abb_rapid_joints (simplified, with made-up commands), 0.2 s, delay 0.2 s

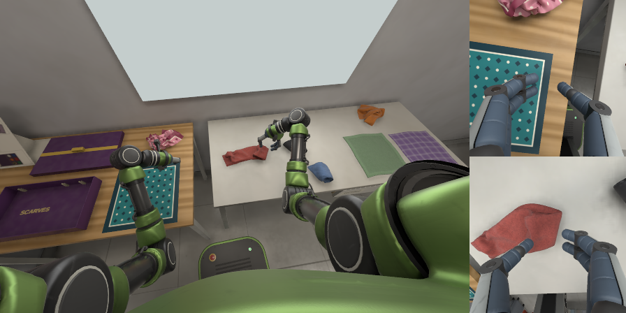R joints 19 21 91 51 -106 105, 585 -284 880, 4 15 -99, -27 -95 -15, 45, tips 0 -31 146, 12 30 147, -12 31 147. L joints 10 5 120 45 -105 92, 538 215 932, 39 1 -92, 1 -100 0, 30, tips 0 24 145, 12 -23 146, -12 -23 147. Torso joints 597. Base. Head -11 57. Camera 103 -14 1589, 53 -10 -84, -19 -98 0
T_ROB_R: MoveAbsJ [19.0,20.7,90.7,51.3,-105.9,104.6], v10, fine, tool0;
T_ROB_R: g_MoveTo 44.8;
T_ROB_R: Set_thumb [0.0,-31.5,145.8];
T_ROB_R: Set_index [11.5,30.2,146.9];
T_ROB_R: Set_middle [-11.5,30.6,147.0];
T_ROB_L: MoveAbsJ [9.8,5.5,120.4,44.8,-104.9,92.5], v10, fine, tool0;
T_ROB_L: g_MoveTo 29.7;
T_ROB_L: Set_thumb [0.0,24.0,145.3];
T_ROB_L: Set_index [11.5,-22.7,146.5];
T_ROB_L: Set_middle [-11.5,-22.8,146.7];
Set_torso [596.9];
Set_base [0.0,0.0,0.0];
Set_head [-10.8,57.0];

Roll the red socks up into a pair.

T_ROB_R: MoveAbsJ [23.3,19.0,90.5,57.0,-104.1,104.0], v150, fine, tool0;
T_ROB_R: g_MoveTo 34.3;
T_ROB_R: Set_thumb [0.0,-24.3,144.7];
T_ROB_R: Set_index [11.5,25.2,146.4];
T_ROB_R: Set_middle [-11.5,24.4,145.9];
T_ROB_L: g_MoveTo 29.8;
T_ROB_L: Set_thumb [0.0,24.2,145.3];
T_ROB_L: Set_index [11.5,-22.6,146.5];
T_ROB_L: Set_middle [-11.5,-23.1,146.8];
Set_base [0.0,0.1,0.0];
